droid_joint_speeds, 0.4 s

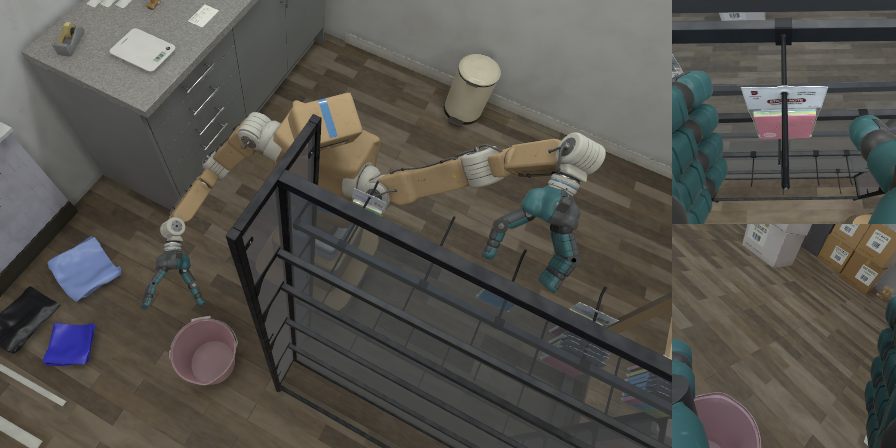R joints 6 33 99 86 -34 13, 629 -264 709, 81 54 -23, 59 -72 38, 156, tips 0 -96 181, 43 93 184, 14 93 184, -14 93 184, -43 93 184. L joints 40 138 40 -47 102 -116, 308 644 1428, 82 0 -57, 0 -100 0, 114, tips 0 71 180, 43 -68 184, 14 -68 184, -14 -68 184, -43 -68 184. Torso joints 313. Camera 895 418 2385, -44 -17 -88, -46 88 6

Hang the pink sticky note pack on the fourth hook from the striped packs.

[0.00, 0.00, 0.00, 0.00, 0.00, 0.00, 0.00, 0.000, 0.000, 0.000, 0.000, 0.000, 0.000, 0.000, 0.000, 0.000, 0.000, 0.000, 0.000, 0.000, 0.000, 0.000, -0.16, 0.00, 0.02, 0.01, 0.02, -0.04, 0.34, 0.000, -0.013, 0.000, 0.000, 0.013, 0.000, 0.000, 0.013, 0.000, 0.000, 0.013, 0.000, 0.000, 0.013, 0.000, 0.000]
